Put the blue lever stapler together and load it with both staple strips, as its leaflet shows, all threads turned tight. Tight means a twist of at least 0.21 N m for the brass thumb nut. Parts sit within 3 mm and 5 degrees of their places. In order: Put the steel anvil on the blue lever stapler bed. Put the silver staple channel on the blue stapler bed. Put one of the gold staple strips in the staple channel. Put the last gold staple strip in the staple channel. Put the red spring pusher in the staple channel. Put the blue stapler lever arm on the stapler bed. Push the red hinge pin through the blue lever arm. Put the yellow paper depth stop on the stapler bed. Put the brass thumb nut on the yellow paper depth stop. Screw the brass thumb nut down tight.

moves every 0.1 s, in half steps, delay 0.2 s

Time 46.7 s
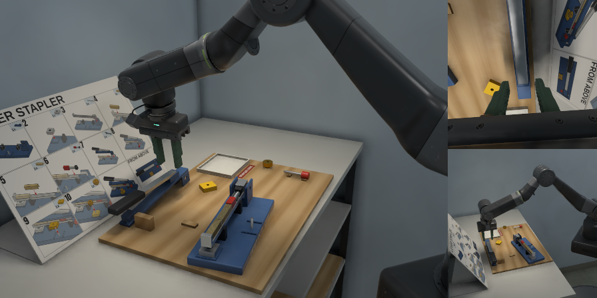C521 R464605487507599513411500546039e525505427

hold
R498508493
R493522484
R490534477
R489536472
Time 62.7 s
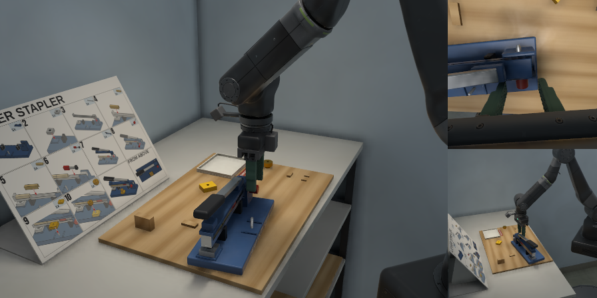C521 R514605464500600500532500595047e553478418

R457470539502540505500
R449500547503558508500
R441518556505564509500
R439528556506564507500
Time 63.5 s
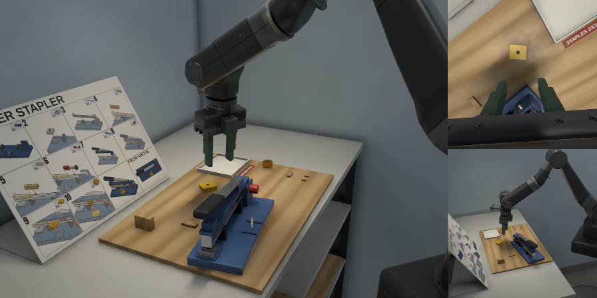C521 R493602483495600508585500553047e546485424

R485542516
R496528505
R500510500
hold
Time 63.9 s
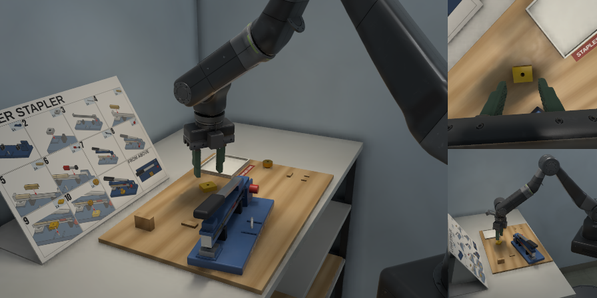C521 R487612488495599509590500545047e538493430

hold
R502518501
R504536501
R504540501
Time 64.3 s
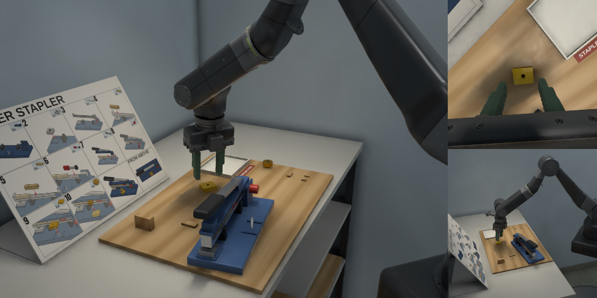C521 R487613488495599510589500545047e537494430

R503528499
R503514499
hold
R503498499
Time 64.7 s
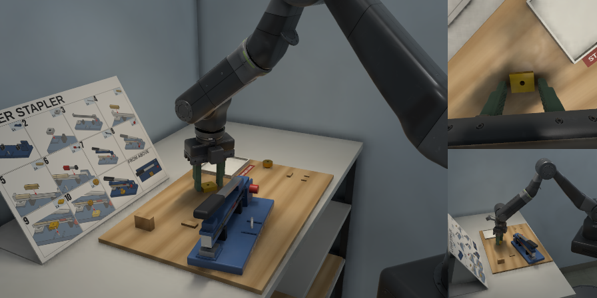C521 R487621488495599510589500545047e534498432

hold
R501498498500500500484
hold
R503498499
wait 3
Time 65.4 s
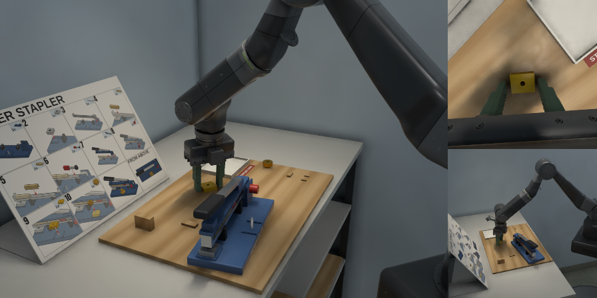C521 R487621488495599510589500545039e534499432

R503494499
R503472499500500500495
R504446495
R510422485
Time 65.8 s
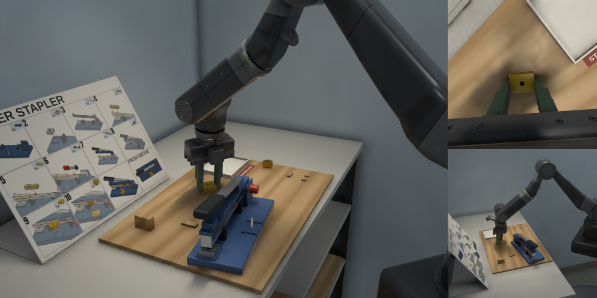C521 R487621488495599510589500545035e534499432

R518412471500498500500
R527416455500492500500
R534428442500484500500
R541444430500468500500
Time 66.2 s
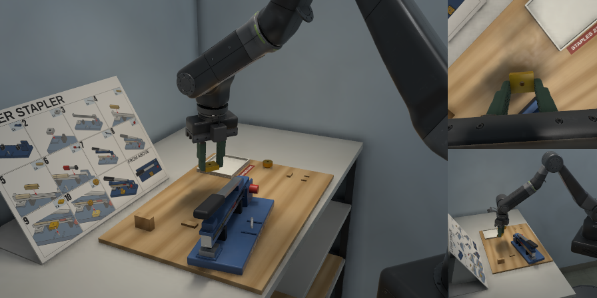C521 R489604484495599510589500546035e541489427

R546458421500452500500
R548472416498450499500
R549480414498456499500
R550490412500454500500
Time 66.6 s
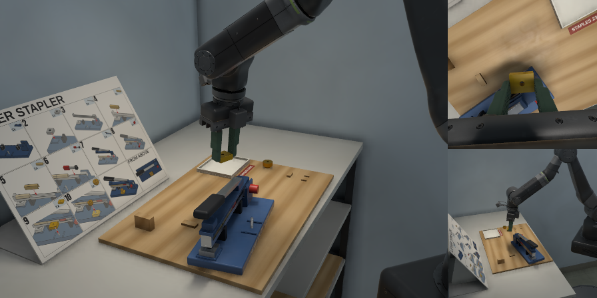C521 R498593468492599508573500569035e553477415

R548500411500450500500
R544516416500454500500
R538534425498464499500
R525554443498480499500
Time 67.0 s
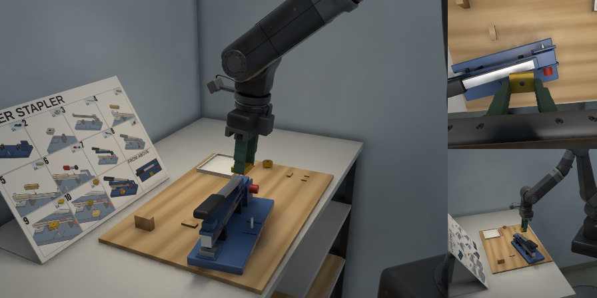C521 R508592449489599505544500590035e564469404

R510568463
R501562481
R498544495500500500500
R500522500
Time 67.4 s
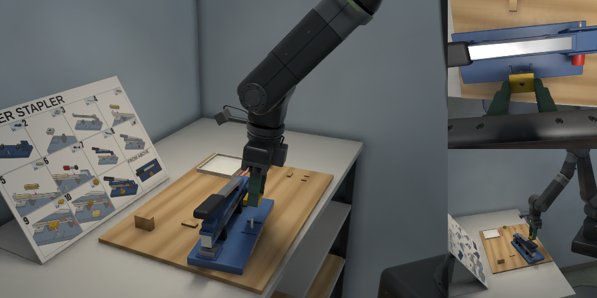C521 R512604438490599503531500595035e561470402

R502506501
hold
hold
hold
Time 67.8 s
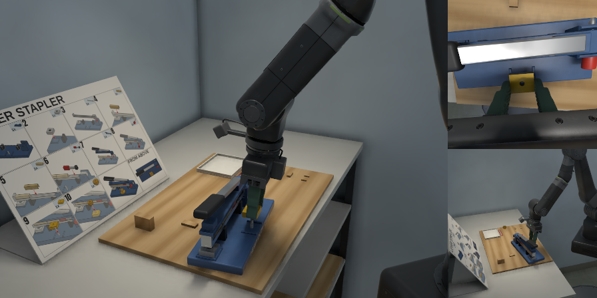C521 R512609438489599503531500595035e556472403

R502506501
R503514499
R504518500
R502518501
R502518501
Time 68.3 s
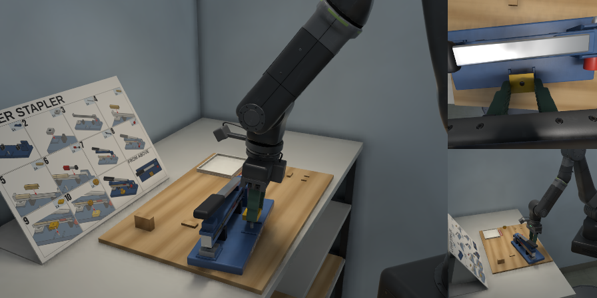C521 R512611438490599503531500595035e555473404

R503518499
R503518499
R503516499
R502508501
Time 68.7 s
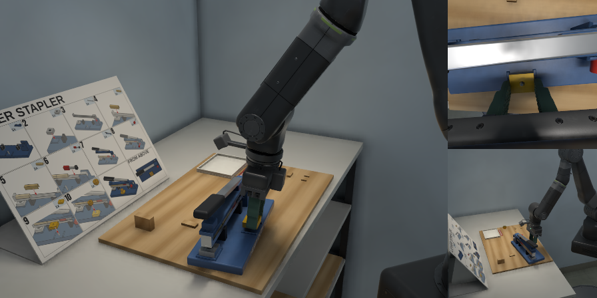C521 R512615438489599503531500595035e551475405

hold
R503500499
hold
R503500499500500500510
R503500499500500500507
hold
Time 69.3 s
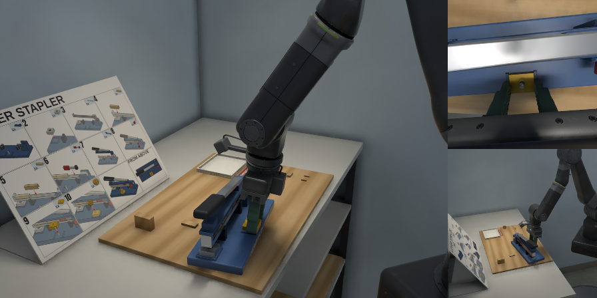C521 R512617438489599503531500595035e549476406

hold
R502494501
R502472505
R504446512
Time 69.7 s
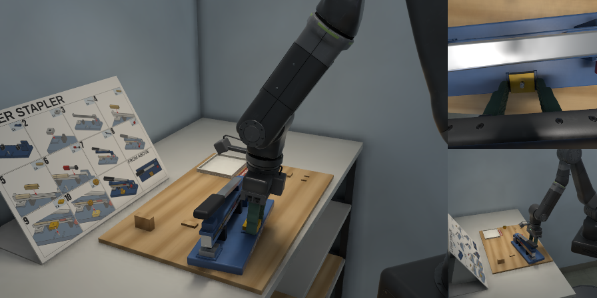C521 R512617438490599503531500595042e549477406

R509436538
R511440565500496500500
R513458576501480498500
R514476579499462497500
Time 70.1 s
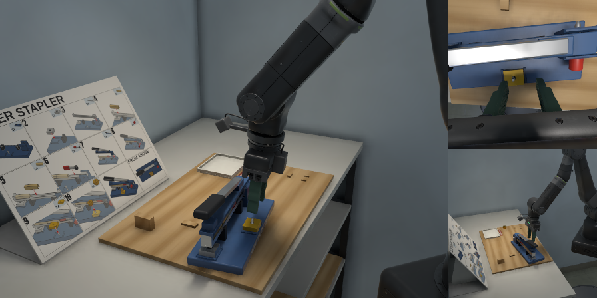C521 R513606444489599503531500595042e557472405

R515490581500444496500
R517498586502432494500
R517502593502432494500
R517506597501434496500
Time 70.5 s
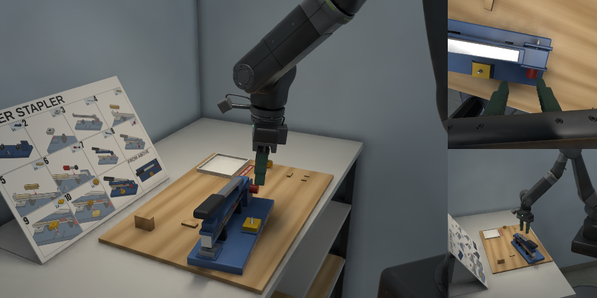C521 R516601461491600500498500600042e560473413

R519512600501440496500
R519514600503446497500
R519512600503446497500
R519512598503446497500
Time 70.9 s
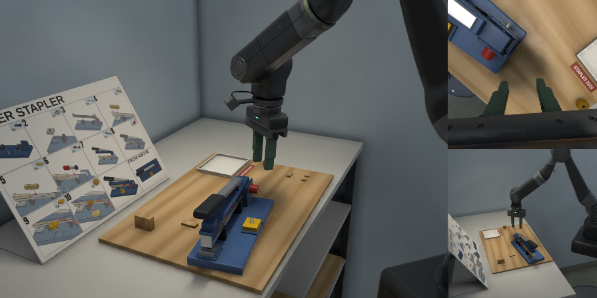C521 R520603483495600497452501588042e558479427

R519514598505448498500
R517514597505448498500
R515514588505448498500
R514516572504452500500
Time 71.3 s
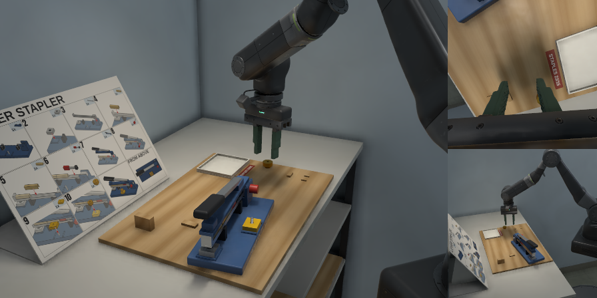C521 R524607505499600498421500562042e556488441

R510520551504472500500
R507524531
R503516514
R503504503500500500500
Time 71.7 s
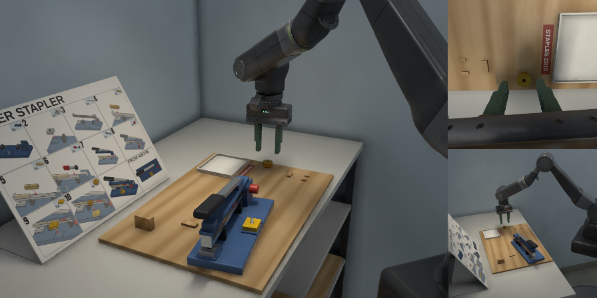C521 R526611520500600500408500538042e555496451

hold
R501498498
R501502498
R501518498500510500500
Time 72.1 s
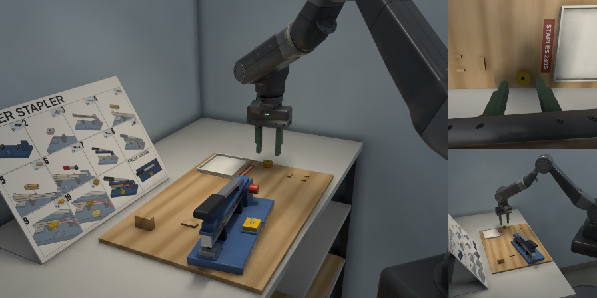C521 R526613521500600500407500538042e555498453

R501536498500520500500
R501540498500514500500
R503530499
R503514499
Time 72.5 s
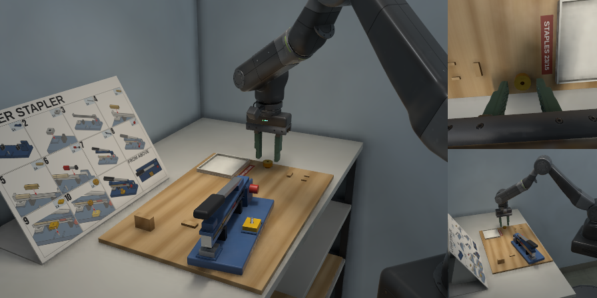C521 R526618521500600500411500546042e553500454

R503504499
hold
hold
R501498498500502500474
hold
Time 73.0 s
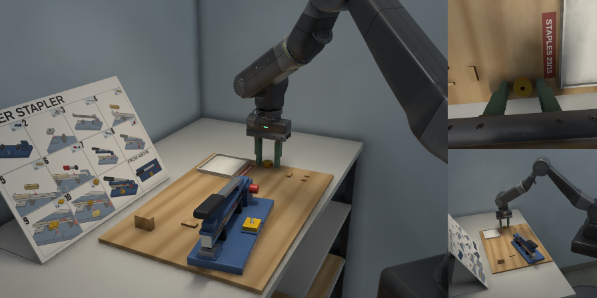C521 R526621521500600500411500546042e552503455

hold
hold
hold
hold
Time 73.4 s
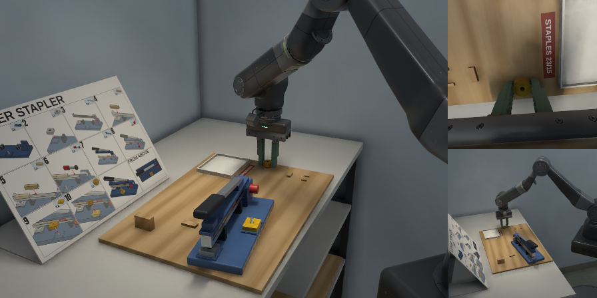C521 R526621521500600500412500547025e552503455

R501484496
R500458494
R499436476
R496428449
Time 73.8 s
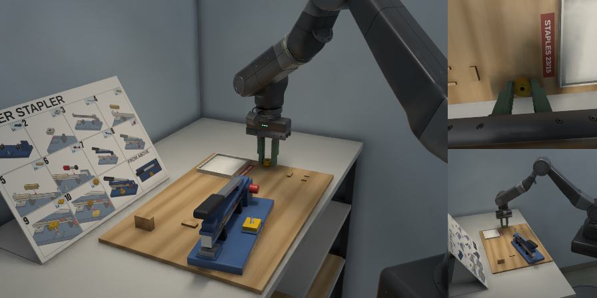C521 R526619521500600500412500547025e553502455

R493436426500490500500
R489452414500474500500
R490468406500460500500
R490478401497448501500
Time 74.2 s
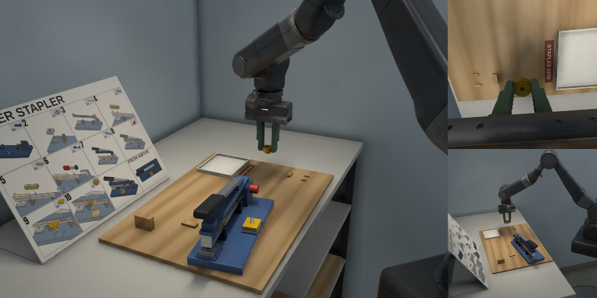C521 R525605509500600500409500542025e556491445

R488484399497444501500
R487490398500448500500
R487494398500454500500
R488496399500458500500
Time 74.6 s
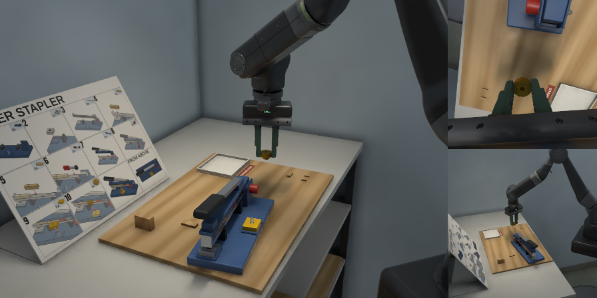C521 R522601487500600500400500504025e558481430

R488496399500460500500
R489496397497460501500
R488498399497456501500
R488502405500446500500
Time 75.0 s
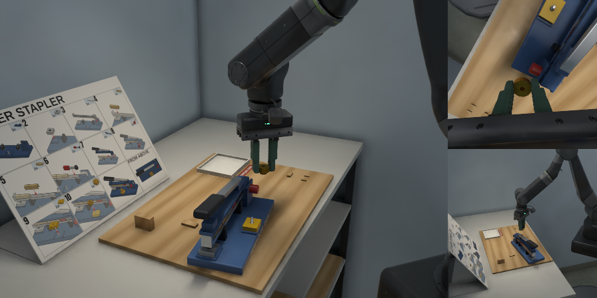C521 R518600465500600500404500472025e559475417

R484510410500452500500
R480522419497472501500
R479530440497488501500
R480534469
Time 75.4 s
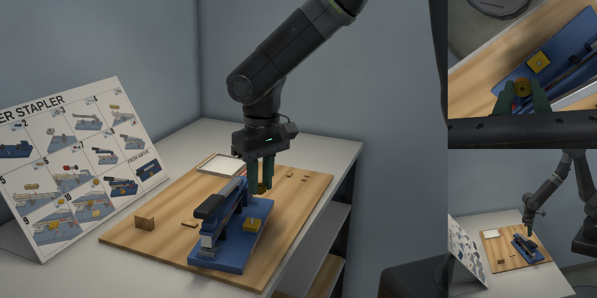C521 R515602444500600500419500441025e559472406

R487528490
R496512500500502500500
hold
hold
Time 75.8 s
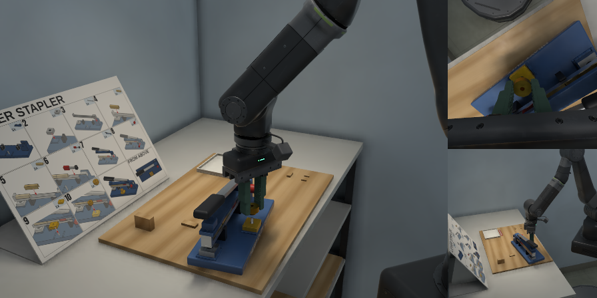C521 R511609438500600499421500439025e553474404

R503498499
R503504499
R502510501
R502516501
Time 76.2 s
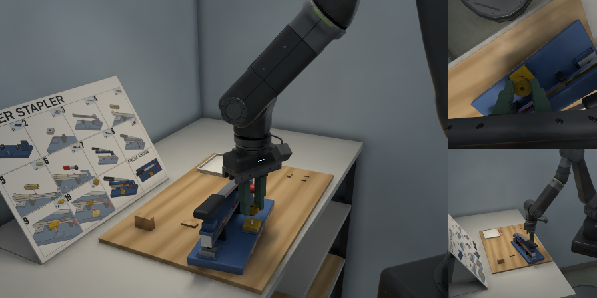C521 R511609438500600500421500439025e552474405

R503518499
R503512499
R502504501
hold
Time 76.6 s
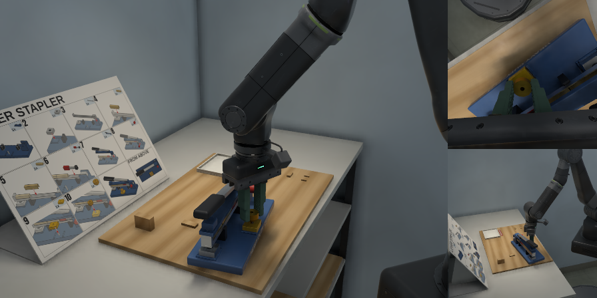C521 R511613438500600500421500439025e550476406

hold
R502498501500546500500
R502498501502594501500
R502498501502610501500
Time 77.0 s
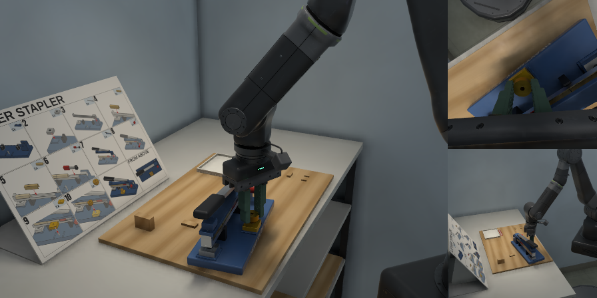C521 R511613438500600500418500443025e549476406

R502498501500612500500
R502498501500612500500
R502498501500612500500
R502498501500612500500
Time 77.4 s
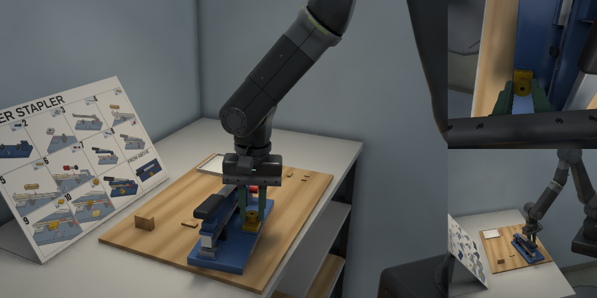C521 R511613438500600500403500522025e549476406

R502498501500612500500
R502498501500612500500
R502498501500612500500
R502498501500612500500
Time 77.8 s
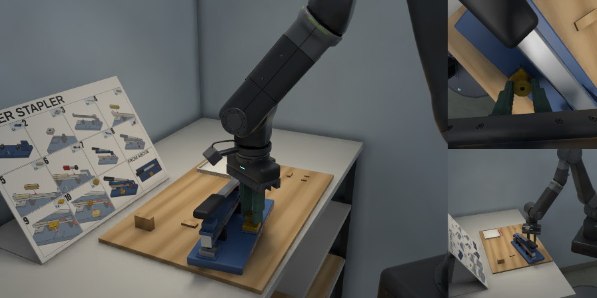C521 R511613438500600500453500588025e549476406

R502498501500612500500
R502498501500612500500
R502498501500612500500
R502498501500610500500
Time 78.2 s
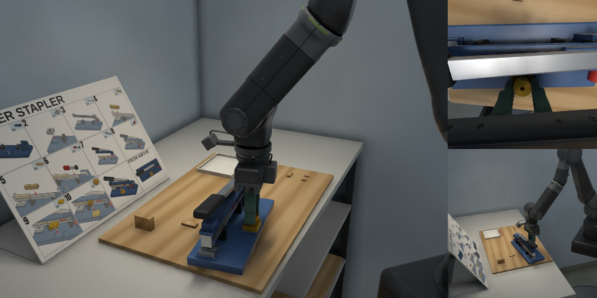C521 R511613438500600500535500594025e549476406

R502498501500610500500
R502498501500612500500
R502498501500612500500
R502498501500612500500
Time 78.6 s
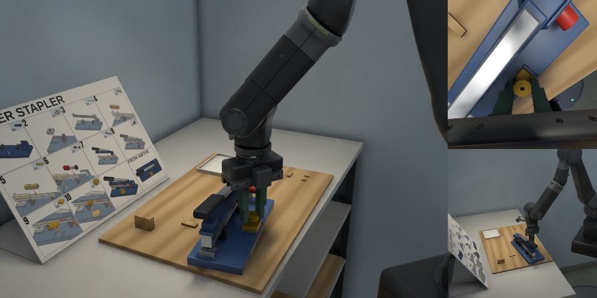C521 R511613438500600500593500536025e549476406

R502498501500612500500
R502498501500612500500
R502498501500612500500
R502498501500612500500
